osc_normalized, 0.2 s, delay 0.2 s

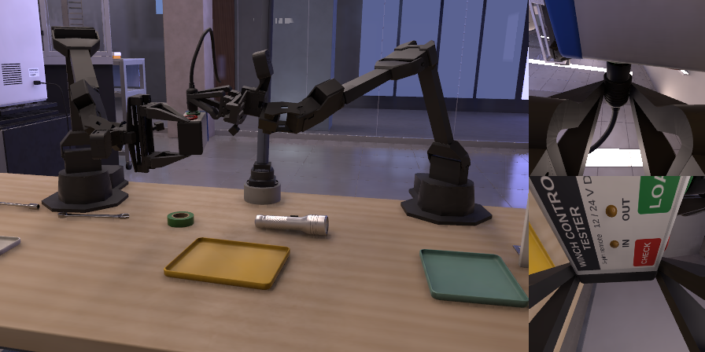R 382 -118 233, 29 96 -3, 11 0 99, 65. L 327 -105 309, -6 -98 20, 99 -8 -10, 23. Camera 1285 108 395, -97 -8 -25, -8 100 1

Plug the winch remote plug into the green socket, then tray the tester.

[0.000, 0.000, 0.000, 0.000, 0.000, 0.000, -0.79, -0.002, 0.002, -0.014, -0.004, 0.001, 0.001, 0.62]
